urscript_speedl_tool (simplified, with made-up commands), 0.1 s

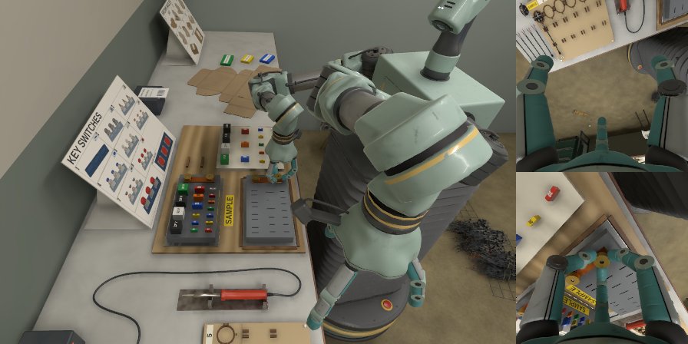R 89 688 691, 0 100 0, 37 0 -93, 20, tips 0 -18 146, 15 9 146, -16 9 146. L 148 401 202, 0 100 0, -21 0 98, 142, tips 0 82 147, 71 -41 147, -71 -41 147. Base. Camera 754, 3 70 72, 100 -4 0

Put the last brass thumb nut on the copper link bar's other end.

right: speedl(in_tool([0.002, -0.003, 0.001, 0.00, 0.00, -0.16]), a=5)
right: rq_move(247)
right: set_thumb([0.000, -0.025, 0.015])
right: set_index([0.035, 0.020, 0.020])
right: set_middle([-0.040, 0.024, 0.025])
left: speedl(in_tool([0.000, 0.000, 0.000, 0.00, 0.00, 0.00]), a=5)
left: rq_move(0)
left: set_thumb([0.000, 0.000, 0.000])
left: set_index([0.000, 0.000, 0.000])
left: set_middle([0.000, 0.000, 0.000])
set_base([0.000, 0.000, 0.00])
